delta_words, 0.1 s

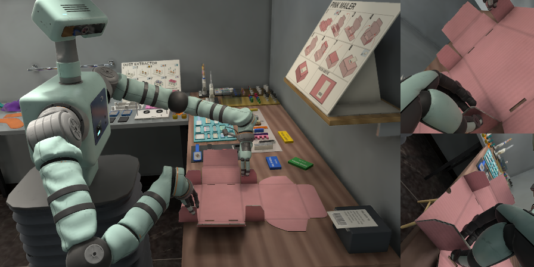R -56 631 857, 27 96 2, 11 -5 99, 15, tips 13 26 105, 18 53 105, 4 54 105. L 131 631 1073, -3 100 0, -2 0 100, 13, tips 13 -28 104, 18 -53 105, 4 -54 105. Base. Camera 688, -2 40 92, 100 6 0

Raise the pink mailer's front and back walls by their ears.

R close 9t500505500i500495500m500495500 L close 5t500498501i500503501m500505500 B500500500
